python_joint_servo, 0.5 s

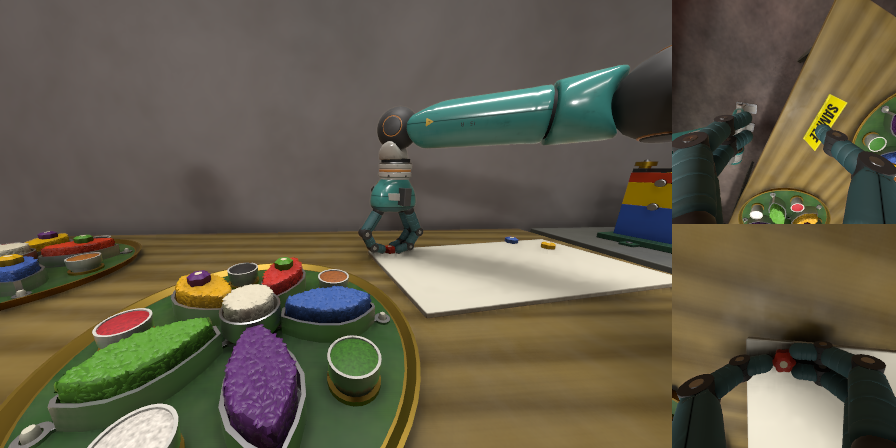R joints 89 61 -60 87 -97 89 -50, 573 -243 7, 0 1 -100, 7 -100 -1, 16, tips 0 -19 130, 12 13 131, -12 14 130. L joints 105 131 -76 130 -70 85 33, 304 442 153, 0 1 -100, 99 17 0, 70, tips 0 44 145, 12 -43 146, -12 -43 147. Torso joints 393. Base. Camera 187 -25 169, 94 -26 -23, -26 -96 0
right.servo_j([1.558, 1.073, -1.041, 1.510, -1.697, 1.559, -0.867])
right.gripper.move(0.016)
right.move_thumb(0.000, -0.019, 0.130)
right.move_index(0.012, 0.013, 0.131)
right.move_middle(-0.012, 0.014, 0.130)
left.servo_j([1.827, 2.292, -1.324, 2.270, -1.215, 1.491, 0.581])
left.gripper.move(0.070)
left.move_thumb(0.000, 0.044, 0.145)
left.move_index(0.012, -0.043, 0.146)
left.move_middle(-0.012, -0.043, 0.147)
torso.move(0.393)
base.move(0.000, 0.000, 0.000)

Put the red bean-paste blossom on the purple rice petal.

right.servo_j([1.576, 1.083, -1.032, 1.526, -1.682, 1.583, -0.856])
right.gripper.move(0.013)
right.move_thumb(0.000, -0.018, 0.129)
right.move_index(0.012, 0.011, 0.131)
left.move_middle(-0.012, -0.044, 0.147)
